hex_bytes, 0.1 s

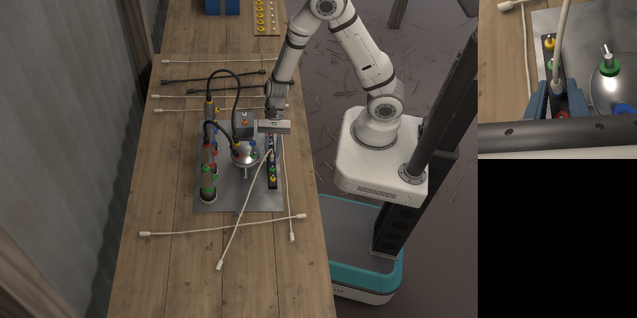R 116 1146 956, -6 72 -69, -100 0 8, 24. Base. Camera 2057, 0 77 63, 100 0 0

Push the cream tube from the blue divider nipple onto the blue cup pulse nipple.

800800800800800800C82800800800
